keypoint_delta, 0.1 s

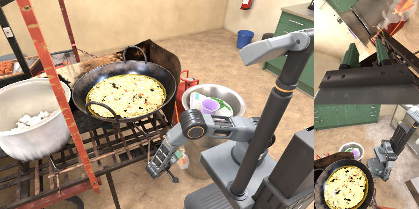R 95 982 714, 64 37 68, -52 85 2, 41. Camera 1064, -1 64 76, 100 1 0

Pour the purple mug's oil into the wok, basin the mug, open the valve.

R476526453452463544471472535
